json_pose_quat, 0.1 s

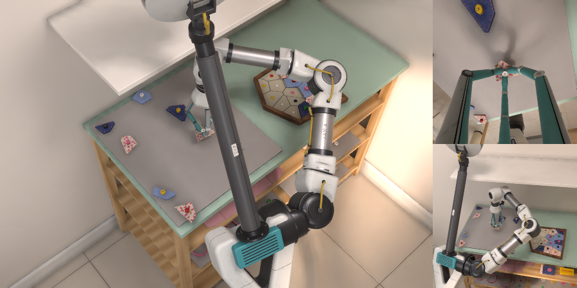R 612 -71 60, -1 7 -100, -68 -73 -5, 10, tips 0 -11 199, 10 6 199, -11 6 200. Base. Camera -341 362 1445, 52 -26 -81, -45 -89 0
{"arm": {"position": [0.612, -0.071, 0.060], "rotation": [0.033, -0.930, 0.367, 0.016], "gripper": 0.010, "thumb": [0.000, -0.011, 0.199], "index": [0.010, 0.006, 0.199], "middle": [-0.011, 0.006, 0.200]}, "base": [0.000, 0.000, 0.000]}

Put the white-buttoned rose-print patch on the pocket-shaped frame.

{"arm": {"position": [0.604, -0.150, 0.060], "rotation": [0.031, -0.872, 0.489, 0.013], "gripper": 0.000, "thumb": [0.000, -0.004, 0.197], "index": [0.000, 0.002, 0.195], "middle": [0.000, 0.001, 0.196]}}
